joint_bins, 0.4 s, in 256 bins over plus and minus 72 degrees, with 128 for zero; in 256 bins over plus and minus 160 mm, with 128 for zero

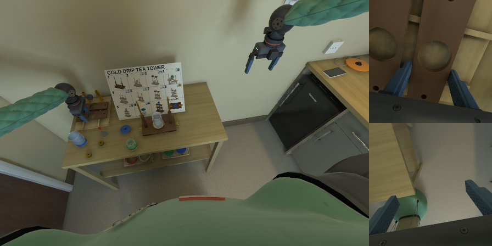R joints -40 122 18 114 104 -57 36, 662 -476 339, 0 0 -100, 0 -100 0, 110. L joints 55 54 -78 82 72 -71 -62, 795 467 33, 0 0 -100, -100 1 0, 59. Torso joints 801. Base. Camera 132 -14 807, 54 -11 -84, -19 -98 0

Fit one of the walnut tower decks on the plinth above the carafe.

128 128 128 128 128 128 128 255 129 129 128 130 128 127 128 110 128 128 128 128
